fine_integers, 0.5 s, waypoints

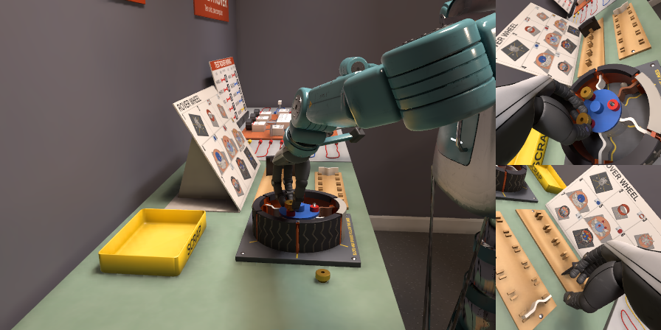R 381 -374 108, 0 0 -100, 94 34 0, 24, tips 15 27 124, 24 66 125, 6 66 125. L 448 79 80, -1 1 -100, -54 84 1, 16, tips 15 -32 124, 24 -63 125, 6 -63 125. Base. Camera 421 888 387, 13 -95 -27, -99 -13 -2
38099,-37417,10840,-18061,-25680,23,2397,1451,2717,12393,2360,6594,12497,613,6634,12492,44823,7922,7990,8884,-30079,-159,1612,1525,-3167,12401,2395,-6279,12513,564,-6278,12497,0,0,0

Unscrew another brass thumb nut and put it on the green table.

38103,-37436,10836,-18062,-25682,27,2404,1460,2703,12396,2360,6616,12503,608,6619,12475,45025,7829,8003,22261,-22108,24,117,1732,-5101,11749,2225,-5367,12219,546,-5374,12113,6,-1,0
